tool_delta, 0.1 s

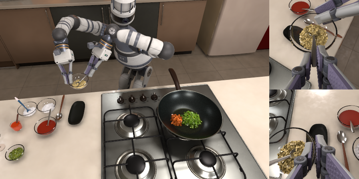R -319 577 675, 21 68 -70, -98 18 -13, 4. L -223 564 721, -52 75 -40, -61 0 80, 9. Camera 729, 0 69 73, 100 0 0

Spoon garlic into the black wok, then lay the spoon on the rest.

R500500500500500500496 L500500496500497500492
